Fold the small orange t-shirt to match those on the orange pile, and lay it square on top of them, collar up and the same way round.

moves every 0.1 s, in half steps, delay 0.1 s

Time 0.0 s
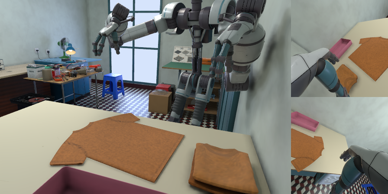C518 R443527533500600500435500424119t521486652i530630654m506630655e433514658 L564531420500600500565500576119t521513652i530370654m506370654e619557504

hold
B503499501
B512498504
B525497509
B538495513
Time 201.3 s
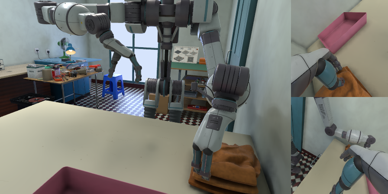C518 R473547467500600500593500464119t521486652i530630653m505630654e358477541 L541591369512597519551477583029t522467653i530418655m506417654e590569476

hold
Lt499500500
hold
Li500499500
hold
hold
Lt500500501
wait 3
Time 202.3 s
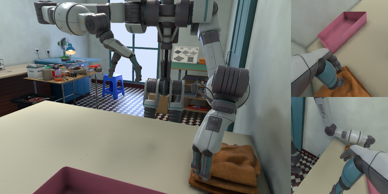C518 R473547467500600500593500464119t521486652i530630653m505630654e358477541 L541592369512597519551477583029t521467654i530417655m506417654e590569477

L501502499
hold
Lt500500499
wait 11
Lt501500501
hold
hold
hold
hold
hold
Lt500500499
hold
Lt499500499
hold
hold
hold
hold
hold
Lt500500501
hold
hold
hold
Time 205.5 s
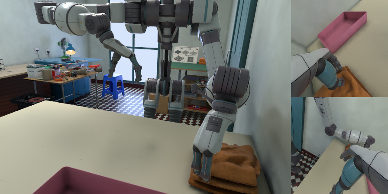C518 R473547467500600500593500464119t521486652i530630653m505630654e358477541 L541592369512597519551477583029t521467654i530417655m506417654e590569477

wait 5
Lt500499499
hold
hold
hold
hold
Lt500501500
hold
hold
hold
hold
Lt500500501
hold
Li500501500
L500500503496500504500t500499500
L500500503488500508500t500497499
L503500503488500508500t500498499
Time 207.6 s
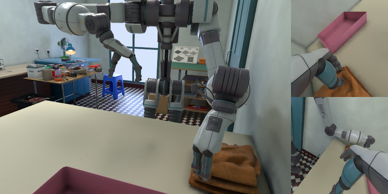C518 R473547467500600500593500464119t521486652i530630653m505630654e358477541 L541592369511598518552478583029t521467654i530418655m506417654e591569477

L503500503t501494499i500503499m500501500
Lt500498500i500502500m500502500
L501504501t500496500i500504500m500504500
L501502501t500497500m500504500
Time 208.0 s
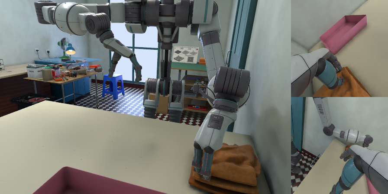C518 R473547467500600500593500464119t521486652i530630653m505630654e358477541 L542592370508599513552485584024t521464653i530420654m506418654e592572481

L503502503t500496500i500504500m500504500
L503502503t500496500i500504500m500504500
L503502503t500496500i500505500m500504500
L503502503t500496500i500504500m500505500
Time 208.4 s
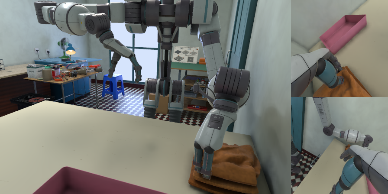C518 R473547467500600500593500464119t521486652i530630653m505630654e358477541 L542592370508599513552484584017t521461653i530424655m506423654e592572481

Lt500495500i500504500m500505500
L501504501t500495500i500504500m500505500
L503504503t500498500i500502500m500501500
L503504503t501491498i500506498m500503499
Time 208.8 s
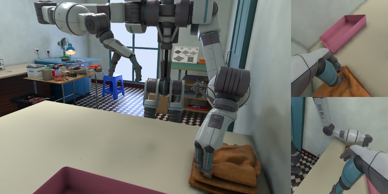C518 R473547467500600500593500464119t521486652i530630653m505630654e358477541 L542592371508599513552484584010t521458654i530428655m506428655e593572482

L503504503t501486496i500509497m500505498
Lt502484495i500510496
hold
Li499509497
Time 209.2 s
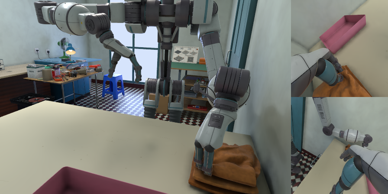C518 R473547467500600500593500464119t521486652i530630653m505630654e358477541 L542592372508599513552484584003t521455653i530431654m506431654e593572482

hold
hold
Lm500504499
hold
hold
Lt502486496i500510497
hold
hold
Lt502485495m500504498
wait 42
L501502499
L500500497501498499500
L500496497503496497500
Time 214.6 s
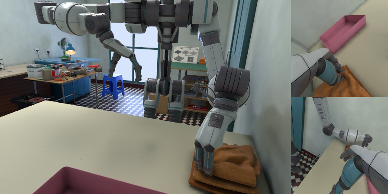C518 R473547467500600500593500464119t521486652i530630653m505630654e358477541 L542591371508599514552484584002t521454653i530431655m505432654e593572482

L499496496503496497500
L499496496503496497500
L498498494503494497500
L499498493504492496500
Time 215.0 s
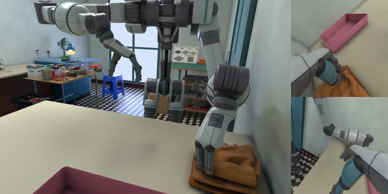C518 R473547467500600500593500464119t521486652i530630653m505630654e358477541 L542590371509598516549481585002t521454653i530432655m505432654e592571480

L498500491506490498500
L497500487506488498500
L497502487506488498500e498488480
L498502486506488498500e508484476
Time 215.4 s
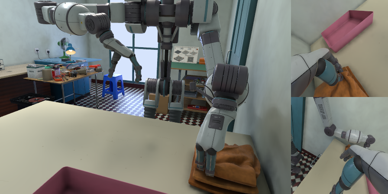C518 R473547467500600500593500464119t521486652i530630653m505630654e358477541 L542590369510597521542477588002t521454653i530432655m505432654e589570478

L500502484506488498500e511482477
L498500483503490497500
L497500484503492497500
L497504487504492499500
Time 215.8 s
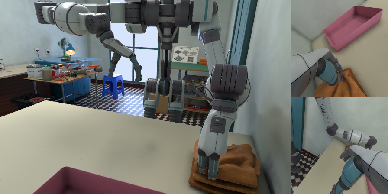C518 R473547467500600500593500464119t521486652i530630653m505630654e358477541 L542590366510596525535473590001t521454653i530432655m505432654e591566473

L495500488504494499500
L499502493501496499500
hold
hold
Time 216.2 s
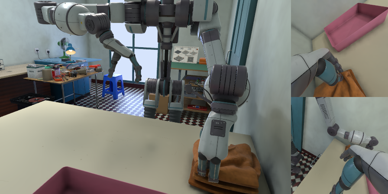C518 R473547467500600500593500464119t521486652i530630653m505630654e358477541 L541591364510596527531471590001t520454653i530432655m505432654e588565470

hold
hold
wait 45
L500500503
L502500506499502501500
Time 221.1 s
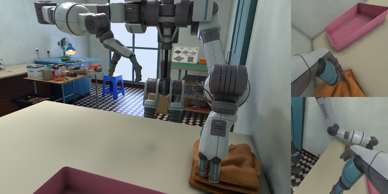C518 R473547467500600500593500464119t521486652i530630653m505630654e358477541 L541590364510596527531471591001t520454653i530432655m505432654e588565471

L504500507496504501500
L505502509494504502500
L502502509494502502500
L502500506496502501500t502486496
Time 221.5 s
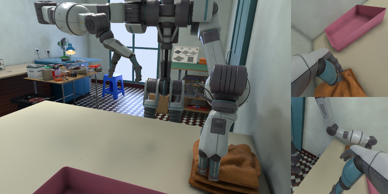C518 R473547467500600500593500464119t521486652i530630653m505630654e358477541 L542591366509597524534474591001t520454653i530432655m505432654e590566473

L501500501494502502500t502490497i499506498m501502499
L500504500493502504500t501496499i500501499m501499500
L499504499493500504500t501504500i500494500m500494500
L500500497494500502500t501501500i500497500m500498500
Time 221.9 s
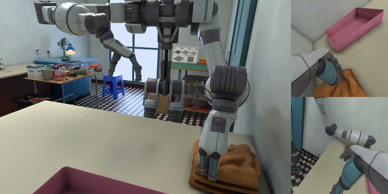C518 R473547467500600500593500464119t521486652i530630653m505630654e358477541 L542591366507598519535479591003t521454653i530431655m506430654e591568475

L499498496494500502500t501505500i500495500m500495500
L499500496494500502500i500498500m500498501
L499500496494500502500t501508500i500495500m500495500
L499500496494500502500t500505500i500498500m500499500
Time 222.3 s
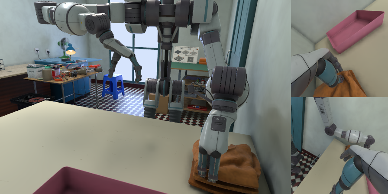C518 R473547467500600500593500464119t521486652i530630653m505630654e358477541 L541591365506599516535483592012t521459653i530426655m506425655e592569477

L499500496494500502500t500507501i500496500m500496500
L499498496494500502500t500502500i500498500m500498500
L499498496494500502500t500503500i500495500m500494500
L499498496493500501500t500501500i500498500m500498500
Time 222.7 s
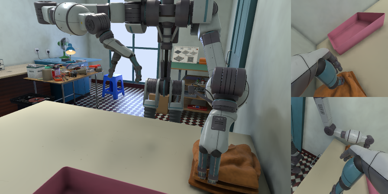C518 R473547467500600500593500464119t521486652i530630653m505630654e358477541 L541590364504599512536488593022t521464653i530422655m506422654e592570478

L497500497493500501500t500503500i500495500m500495500
L499498499t500501500i500498500m500498500
L500492500497500503500t500504500i500495500m500495500
L501484501t500506500i500494500m500494500
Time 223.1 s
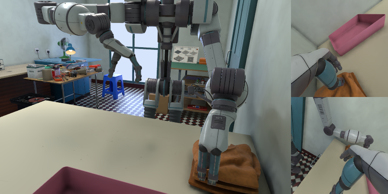C518 R473547467500600500593500464119t521486652i530630653m505630654e358477541 L541590363503600508536491593029t521467653i530418655m506417654e593571480

L503478503t500505500
L501472504
L501468504497500500500
L500466506
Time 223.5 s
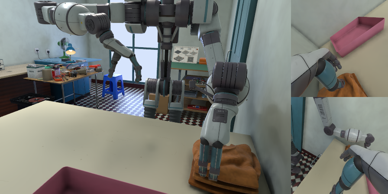C518 R473547467500600500593500464119t521486652i530630653m505630654e358477541 L541585364502600507536493593040t521472653i530412655m506412654e593571479

L501466504
L501464504
L501466504
L501470504499500501500
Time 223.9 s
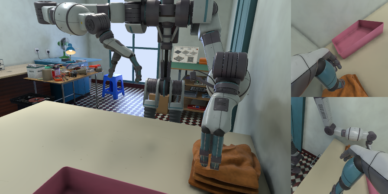C518 R473547467500600500593500464119t521486652i530630653m505630654e358477541 L541578365503600506536494593040t521472653i530412655m506412654e594570478

L501476504
L501480504
L500486500
hold
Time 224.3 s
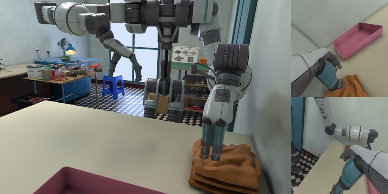C518 R473547467500600500593500464119t521486652i530630653m505630654e358477541 L541573365502600505536495593040t521472653i530412655m506412654e594569477

L500500500
hold
hold
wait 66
L501498510499498501500t500499500
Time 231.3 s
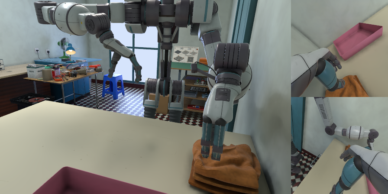C518 R473547467500600500593500464119t521486652i530630653m505630654e358477541 L541573365502600505536495593040t521472653i530412655m506412654e594569477

L503494521496496501500t501495500i500503500m500501500
L505492533494494502500t500499500i500501500
L506490534493494501500t500498500i500502500
L508492539493494501500t500501500m500502500
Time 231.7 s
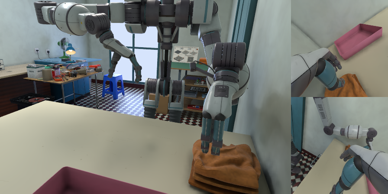C518 R473547467500600500593500464119t521486652i530630653m505630654e358477541 L542571370500600502533498594036t521469653i530413655m506412654e595571480

L507494542493494501500t500501500
L508496549493492504500m500501500
L510496550493492504500
L510498553491492502500
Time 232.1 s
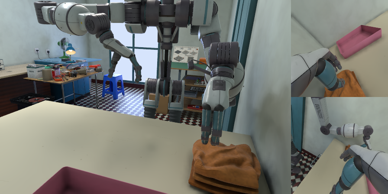C518 R473547467500600500593500464119t521486652i530630653m505630654e358477541 L544570378499600496528504596036t521470653i530414655m506414654e598576489

L511500552491492502500
L511504554491492502500
L512506553493492501500
L511510554493492501500
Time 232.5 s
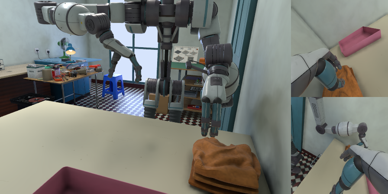C518 R473547467500600500593500464119t521486652i530630653m505630654e358477541 L546570389497599489522511597036t521470653i530414655m506414654e600581501

L512512553493492501500
L511516552493492501500
L511518549493492501500
L511520546494494500500
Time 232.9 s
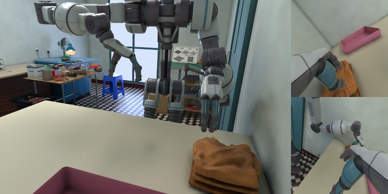C518 R473547467500600500593500464119t521486652i530630653m505630654e358477541 L548573399497599484517516597036t521470653i530414655m506414654e603585514

L510520542496494501500
L508518536496494501500
L507516532496496501500
L503508519497498500500
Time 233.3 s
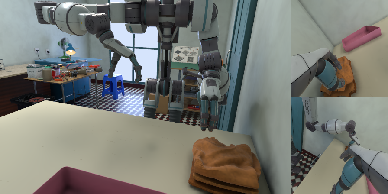C518 R473547467500600500593500464119t521486652i530630653m505630654e358477541 L551576407497598480512520597036t521470653i530414655m506414654e604587527

L502504506
hold
hold
hold
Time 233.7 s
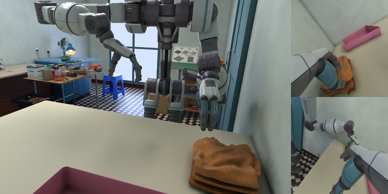C518 R473547467500600500593500464119t521486652i530630653m505630654e358477541 L551577409497598479512521597036t521470653i530414655m506414654e605588531

hold
hold
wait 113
L500504500504500499500
L500508500509502498500
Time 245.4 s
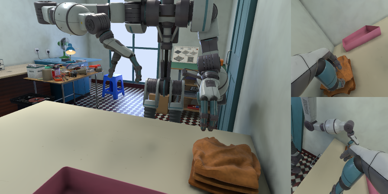C518 R473547467500600500593500464119t521486652i530630653m505630654e358477541 L551577409497598479512521597036t521470653i530414655m506414654e605588530

L500512500513502499500
L500514500514502498500
L499516499517502498500
L499516499517502498500
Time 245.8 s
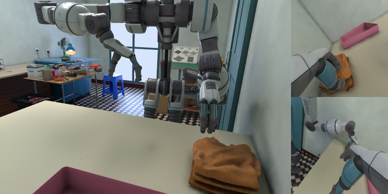C518 R473547467500600500593500464119t521486652i530630653m505630654e358477541 L551579409498599487513513598036t521470653i530414655m506414654e605587527

L499518499519502497500
L500518500519502497500
L500520500514502498500
L499520499510502499500
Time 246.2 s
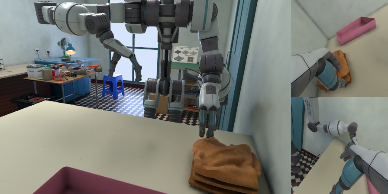C518 R473547467500600500593500464119t521486652i530630653m505630654e358477541 L551583410500600499515501599036t521470653i530414655m506414654e603587521

L500520500
L500518500
L500518500
L500516500
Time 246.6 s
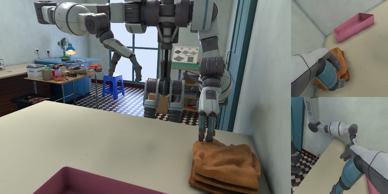C518 R473547467500600500593500464119t521486652i530630653m505630654e358477541 L551587410501600504516496599036t521470653i530414655m506414654e603587520

L500514500
L500512500
L500508500
hold
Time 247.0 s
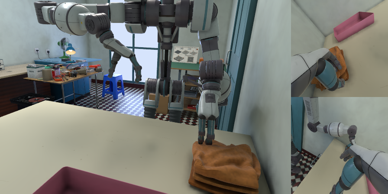C518 R473547467500600500593500464119t521486652i530630653m505630654e358477541 L551590410501600504516496599036t521470653i530414655m506414654e603587522

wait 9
Lm500499501
hold
hold
hold
hold
hold
L500502500
Lm500500499
hold
L501502501
L504502502
L505502503
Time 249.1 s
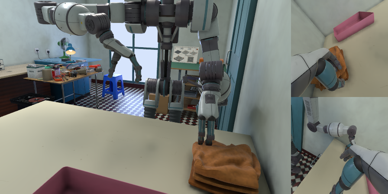C518 R473547467500600500593500464119t521486652i530630653m505630654e358477541 L551591410501600504516496599036t521470653i530414655m506414654e603587523

L505502506
L505502506m500500501
L507502507
L507500507
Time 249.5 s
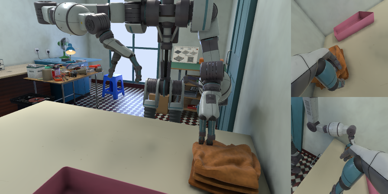C518 R473547467500600500593500464119t521486652i530630653m505630654e358477541 L552591411501600504516496599036t521470653i530414655m506413654e604587524

L508502509m500501500
L509500508
L508500506
L507500505
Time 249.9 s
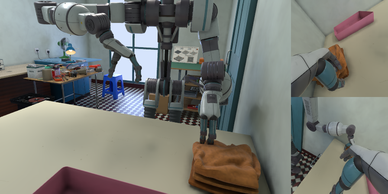C518 R473547467500600500593500464119t521486652i530630653m505630654e358477541 L553591413501600504516496599036t521470653i530414655m506413655e606587525

L504502504
Lm500501500
hold
hold
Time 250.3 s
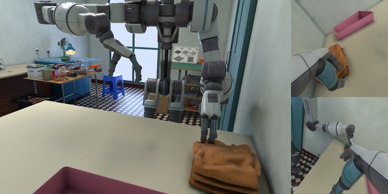C518 R473547467500600500593500464119t521486652i530630653m505630654e358477541 L554591413501600504516496599036t521470653i530414655m506414654e606587526

hold
hold
hold
hold
hold
Lm500501499
hold
hold
hold
hold
Lm499499500
Lm499499501
hold
hold
hold
Lm501500500
hold
hold
hold
hold
hold
Lm500499500
hold
hold
hold
hold
hold
hold
hold
Lm499500501
hold
hold
hold
hold
hold
Lm501499500
hold
hold
Lm500499500
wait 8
Lm500500499
hold
hold
hold
Lm499500501
hold
hold
hold
hold
L500492500t500502500i500498500m500497500
L500482500
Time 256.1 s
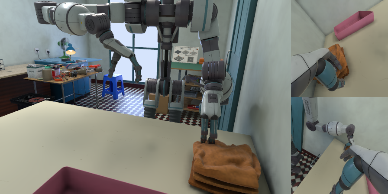C518 R473547467500600500593500464119t521486652i530630653m505630654e358477541 L554591413501600504516496599036t521470653i530414655m505414654e606587526

L501474499i500498500m501497500
L501474499m501499500
L499480499499502501500
L493488498499506501500m500501500
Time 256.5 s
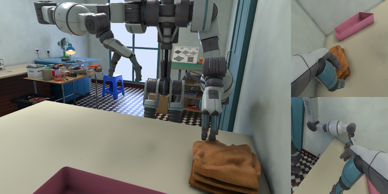C518 R473547467500600500593500464119t521486652i530630653m505630654e358477541 L554587413501600504516496599040t521472653i530412655m506411654e606587524

L481496493497514500500
L464498487496520501500
L446502481494524502500
L433502476494526502500
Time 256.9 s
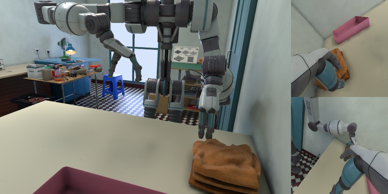C518 R473547467500600500593500464119t521486652i530630653m505630654e358477541 L551585412501600502524498597040t521472653i530412655m506412654e607586522

L432502475494526502500
L439502477496524504500
L459506481497520503500
L475508484497516503500
